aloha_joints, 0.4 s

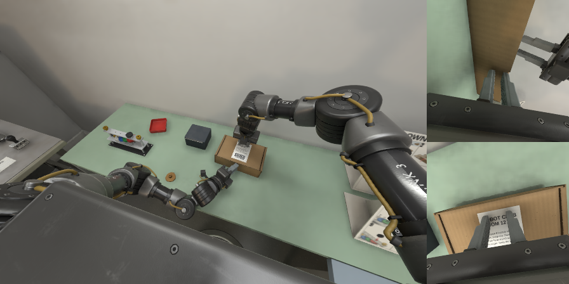R joints 91 -8 -118 66 -63 -1 -8, 603 9 85, 23 -2 -97, -9 -100 0, 30. L joints 32 24 -103 109 64 -35 -69, 470 24 55, 86 -45 -24, 22 -11 97, 13. Torso joints 734. Base. Camera 122 23 664, 60 19 -78, 30 -95 0
[0.556, 0.418, -1.802, 1.897, 1.124, -0.603, -1.196, 0.12, 1.597, -0.144, -2.055, 1.156, -1.094, -0.017, -0.138, 0.27, 0.734, 0.000, 0.000, 0.000]

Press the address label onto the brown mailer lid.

[0.560, 0.419, -1.799, 1.897, 1.119, -0.608, -1.191, 0.12, 1.584, -0.118, -2.021, 1.317, -1.127, -0.089, -0.024, 0.27, 0.733, 0.000, 0.000, 0.000]
